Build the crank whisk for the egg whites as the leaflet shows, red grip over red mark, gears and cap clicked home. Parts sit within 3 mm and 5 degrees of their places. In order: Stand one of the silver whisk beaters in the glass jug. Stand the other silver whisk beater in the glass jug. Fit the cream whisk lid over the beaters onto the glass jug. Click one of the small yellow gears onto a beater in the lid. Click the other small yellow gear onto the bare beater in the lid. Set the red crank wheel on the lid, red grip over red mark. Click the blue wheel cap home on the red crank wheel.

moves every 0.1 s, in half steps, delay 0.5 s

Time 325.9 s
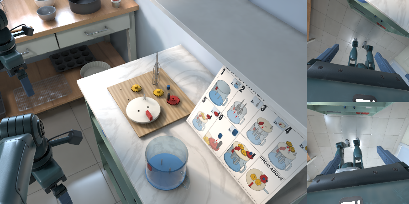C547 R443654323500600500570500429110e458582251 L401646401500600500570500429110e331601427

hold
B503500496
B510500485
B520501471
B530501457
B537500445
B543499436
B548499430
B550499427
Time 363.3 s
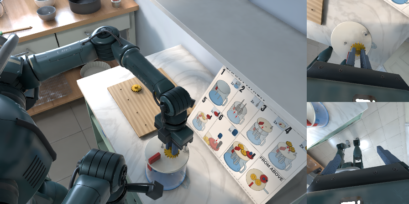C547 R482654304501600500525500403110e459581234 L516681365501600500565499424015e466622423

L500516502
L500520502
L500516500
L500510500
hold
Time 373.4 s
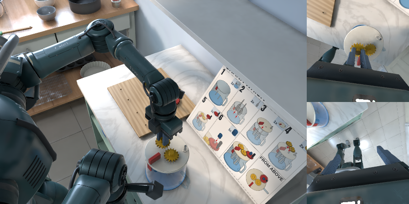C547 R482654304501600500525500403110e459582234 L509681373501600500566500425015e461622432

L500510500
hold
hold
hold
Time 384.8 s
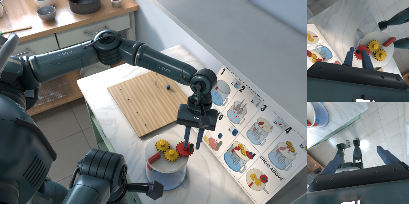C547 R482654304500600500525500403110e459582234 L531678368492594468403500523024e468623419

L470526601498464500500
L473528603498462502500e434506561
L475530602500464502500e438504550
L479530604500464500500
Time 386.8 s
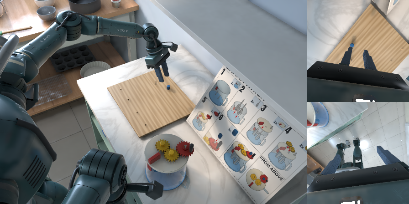C547 R482654304501600500525500403110e459582234 L514704472529594482448499414033e427633463

hold
hold
L504520497
L507538497502498500500
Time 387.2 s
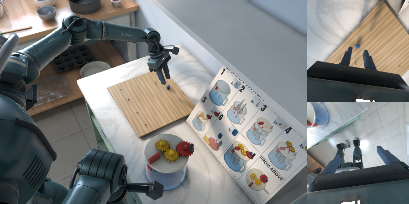C547 R482654304501600500525500403110e459582234 L516710474530594483451499413033e431636461

L509540496
L509530494500500500466
L506516497
L502508500
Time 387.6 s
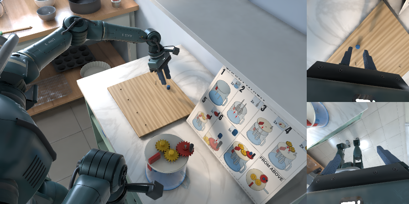C547 R482654304501600500525500403110e459582234 L516710474530594483451500413033e431636461

hold
hold
hold
hold
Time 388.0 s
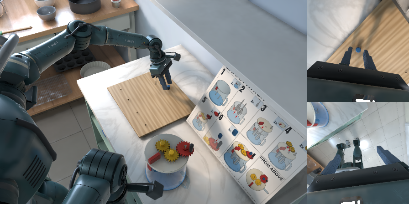C547 R482654304501600500525500403110e459582234 L518718473530594484452500412033e434640459

hold
hold
hold
hold
hold
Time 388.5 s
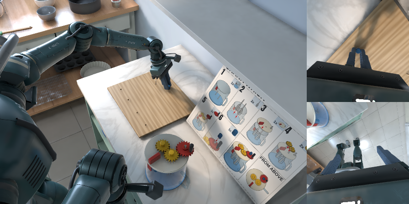C547 R482654304501600500525500403110e459582234 L518719473530594484452500412015e435640459

L498482498
L499462494
L501448473500506500500
L505444448500512500500
L508444425500516500500
L508448411500518500500
L509452405500520500500
L508456403500520500500
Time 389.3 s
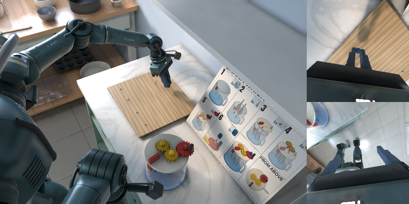C547 R482654304501600500525500403110e459582234 L518713472530594484451500413015e434638460

L510456400500520500500
L508458401500520500500e522472486
L509458399498522500500e527472481
L508460401498522500500
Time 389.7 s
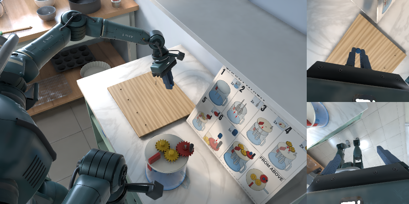C547 R482654304500600500525500403110e459582234 L519702455528594480441501419015e431631461

L508462401500520500500
L509462399500520500500
L509462399500520500500
L510462400498520500500
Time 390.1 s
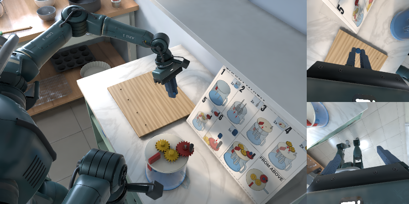C547 R482654304500600500525500403110e459582234 L521692433525594477429501429015e434625459

L508466401498520500500
L509466397500522500500
L509468397500522500500
L510472400500520500500
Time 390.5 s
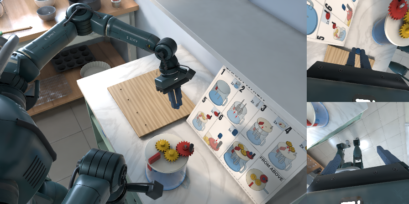C547 R482654304501600500525500403110e459582234 L523684411520594473419500441015e441620454

L508486413500516500500
L507498429498512500500
L503516461498506500500
L502526487
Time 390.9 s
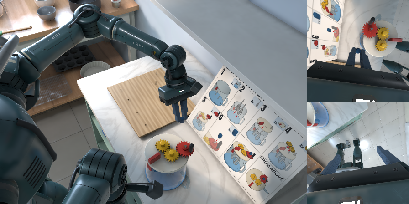C547 R482654304501600500525500403110e459582234 L525676389516594470411500455015e450617445

L500524500
L500516502
L500508500
L500504500
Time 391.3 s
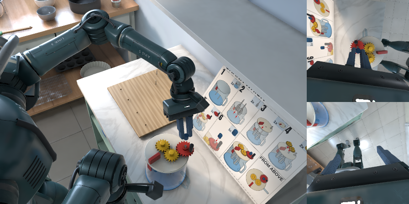C547 R482654304501600500525500403110e459582234 L527674372512594468406499465015e459615434

hold
hold
hold
L500508500
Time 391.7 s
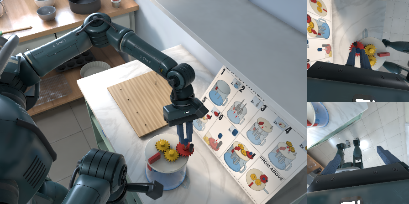C547 R482654304501600500525500403110e459582234 L527678371512594468406500465015e460617433

L500516500500500502500
L500520500
L502518500
L500512500
L500504500
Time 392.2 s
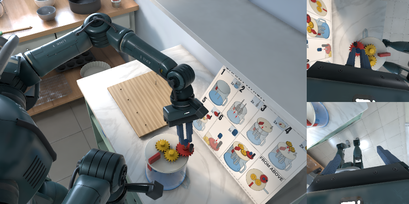C547 R482654304501600500525500403110e459582234 L527679371512594468406500465015e460618433

hold
hold
hold
hold
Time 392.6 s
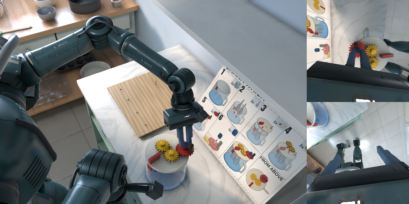C547 R482654304501600500525500403110e459582234 L527683371511594468406499465015e460620433

L500512498
L502524498
L502530498
L500538498502500502500
L502540498
hold
L500524498
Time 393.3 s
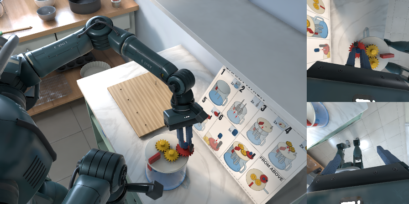C547 R482654304501600500525500403110e459582234 L527684371511594468406499465015e461620433

L498510500e501492496
L498508500
hold
L500506500
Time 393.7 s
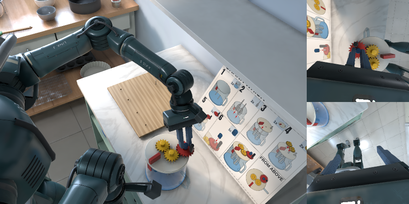C547 R481653304501600500525500403110e459582234 L527684371513594467406500465015e461621433

hold
L500506500500500502510
L500506500500500502506
hold
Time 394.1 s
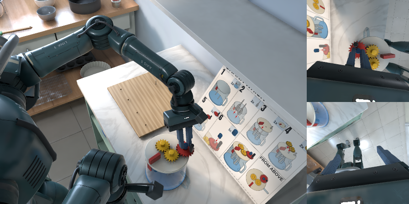C547 R482654304501600500525500403110e459582234 L527684371512594468406499465015e461619433

hold
L498496502500500500506
L497480507
L495458515
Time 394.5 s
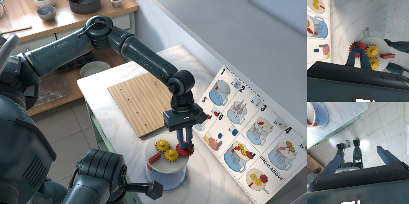C547 R481654304501600500525500403110e459582234 L527684371511594468406499465020e461619433

L486436525
L480424534
L473430540
L469446538
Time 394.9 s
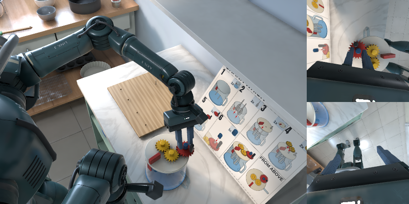C547 R482654304501600500525500403110e459582234 L527684371511594468406499465027e461620432

L475466527
L485484515
L493494507
hold
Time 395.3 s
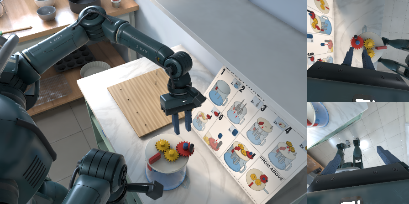C547 R482654304501600500525500403110e459582234 L524670377511594468406499465027e456614437

hold
hold
hold
hold
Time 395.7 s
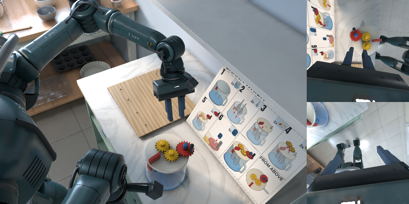C547 R482654304500600500525500403110e459582234 L519663383511594468406499465027e450610442

hold
hold
hold
hold
